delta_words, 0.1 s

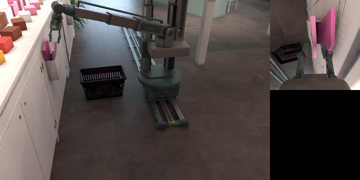R -559 599 1562, -25 97 -4, -95 -25 -15, 40. Base. Camera 1383, 0 54 84, 100 0 0

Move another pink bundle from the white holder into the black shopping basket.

R left 7 down 23 near 1 tipright 4 close 12 B500500500
